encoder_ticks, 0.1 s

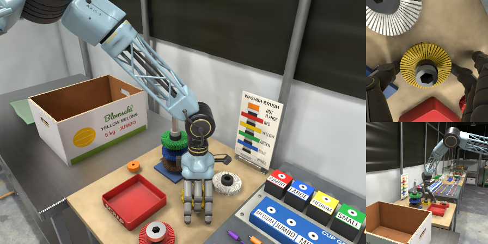R joints -30 72 -35 85 54 41 92, 788 95 24, -1 -2 -100, -50 -87 2, 95, tips 0 -62 176, 30 95 176, 0 56 179, -30 95 177. Torso joints 633. Camera 441 -408 664, 44 74 -51, 86 -51 0
1704,2869,1655,3014,2659,2514,3096,95,0,-62,176,30,95,176,0,56,179,-30,95,177,633

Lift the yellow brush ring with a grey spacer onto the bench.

1703,2869,1654,3014,2656,2515,3099,96,0,-63,177,30,95,176,0,57,179,-30,95,177,631
